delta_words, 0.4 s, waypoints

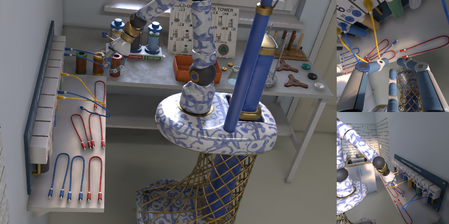R -117 1036 1675, -43 87 -23, 61 47 63, 22, tips 0 -19 146, 16 10 147, -17 9 146. Base. Camera 1253, 9 59 80, 99 -14 0

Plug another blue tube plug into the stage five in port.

R left 10 down 48 near 4 tipnear 14 cw 16 tipright 9 open 1t500500501i500500500m500500500 B500500500
